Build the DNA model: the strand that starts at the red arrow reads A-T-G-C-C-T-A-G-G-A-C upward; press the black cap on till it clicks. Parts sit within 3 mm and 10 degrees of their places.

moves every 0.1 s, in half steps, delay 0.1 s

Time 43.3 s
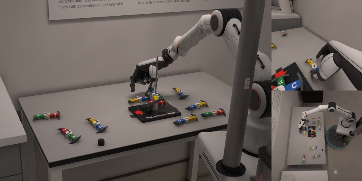C522 R508686688476590465418500557040t521524676i521609678m509561605r486557594l470555585e585580610

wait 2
R502510496t500506500i500494500
R502520496t500512500i500489500
R502530496t500512500i500488500
R503532499502500501500t500510500i500488500
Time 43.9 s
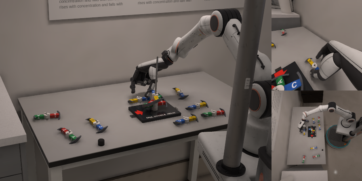C522 R508690688476590465418500557028t521532676i521602678m509561605r486557594l470555585e584582611

R503530499t500509500i500488500
R503520499t500509500i501488500
Rt500509500i500494500
R501500498t500508500i500494500
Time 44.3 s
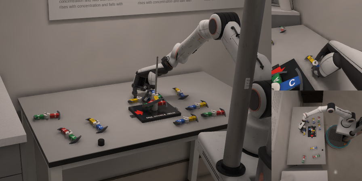C522 R508695688476591465418500557010t521543676i522588678m509561605r486557594l470555585e584584613

Rt500502499i500494498m500501499r500500499l500500499
Rt501505498i502489497m500500496r500500496l500500496
Rt501510496i502485495m500500495l501500496
Rt501510497i502489496m500500495r500500496l501501496
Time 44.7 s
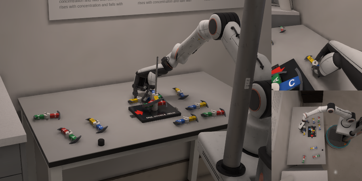C522 R507695688476591465418500557009t521544676i522586678m509562603r486557592l470555582e584584613

R503496497t501512497i502487496m500500495r500500496l501501496
R503484497t501507498i501493498m500500496r500500496
R503466497500504500500t501505499i501495499m500500496r500501496l501501497
R508440497500510500500m500500496r500501496l500501497
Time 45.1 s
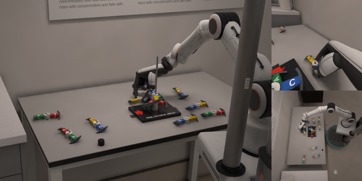C522 R508693688475591466418500558009t521543676i522586678m509562597r486557586l470556577e584582611

R511422496500516500500i501494498m500500496r500501496l500501497
R518410495500524500500t501508498i501492497m500500496r499501496l500501497
R521404492500530500500t501510497i501491497m500501496r499501497
R523402489500534500500t501512497i501490497r499502498l500501498
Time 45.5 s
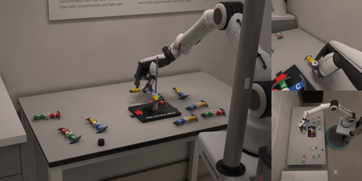C522 R510677687470591470428499569009t521543676i523586678m509562592r486558582l470558574e588566601

R524406487498536499500t501513497i501488497m500501498r500502498l500501499
R523410484499534497500t502514496i502486496l500501499
R524412482499534497500r500502499
R523410480498534499500t502515496i503484495
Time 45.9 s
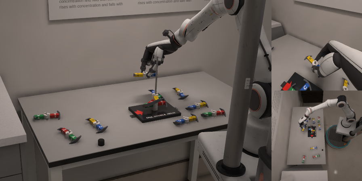C522 R515654685462591480453499588009t521544676i522586678m509564590r486560580l469559572e593551584

R522414477498532499500
R522414473499534497500
R521420470499532497500
R520428467501530498500
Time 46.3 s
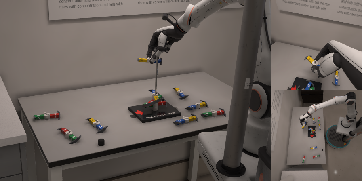C522 R519638681459590489474500597009t521544676i523586678m509564589r486561580l469559572e597542567

R519438465499530497500
R516444461496530498500
R516452461499528497500
R514458456499528497500
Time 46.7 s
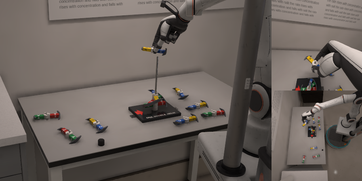C522 R523625674457590499497500600009t521544676i523586678m509564589r486561580l469559572e602537552

R510470450499528497500
R509482447499530497500
R505498447498530499500
R501510450498526499500
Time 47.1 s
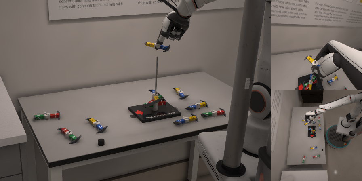C522 R525620664458590509520499598009t521544676i523586678m509564589r486561580l469559572e607536541

R501518461499520497500
R501518474499512497500
R500512487498506499500
Rt502513497i501486496
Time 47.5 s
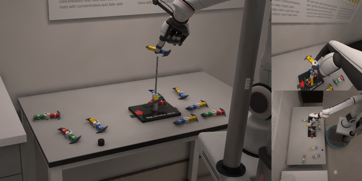C522 R526623657460590515533499594009t521544676i523586678m509564589r486561580l469559572e608536539

R500500500t502512497i501487496m500501499r499501499
Rt502507499i501493498
Rt502506499
Ri501493498
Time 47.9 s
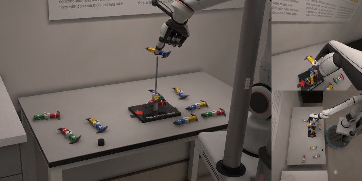C522 R525623657460591515533499594010t522543676i522586678m509565589r485561579l469559572e608536539

Rt501507498
hold
hold
R504500500500498500500
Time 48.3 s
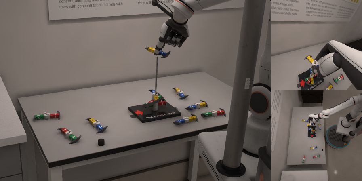C522 R525623657460591515533499594011t522543676i522586678m509565589r485561579l469559572e608536539

R505504503
R505508504500498500500
R504508502
R503508499
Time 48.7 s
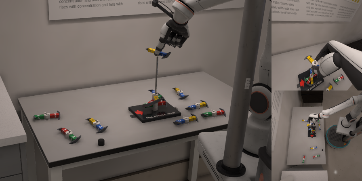C522 R526625658460591514532500595011t522543676i522586678m509565589r485561579l469559572e608536540

R503510499
R503510499
R503510499
R503510499
